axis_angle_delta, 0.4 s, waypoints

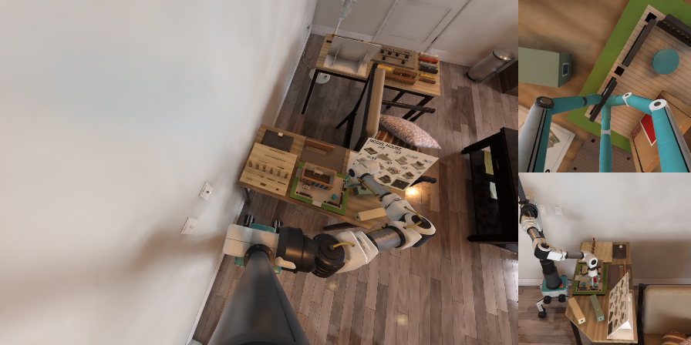R 492 -518 63, -2 -5 -100, 15 99 -5, 3, tips 0 -11 198, 4 5 197, -4 5 197. Base. Camera 31 -1 1212, 35 8 -93, 20 -98 -1

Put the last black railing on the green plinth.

position: 0.0 0.1 -0.5; rotation: 0.36 -0.70 0.62 0.6; gripper: 0.5; thumb: 0.0 1.6 -0.6; index: -1.4 -1.0 -0.7; middle: 1.5 -1.0 -0.7
base: 0.0 0.0 0.0
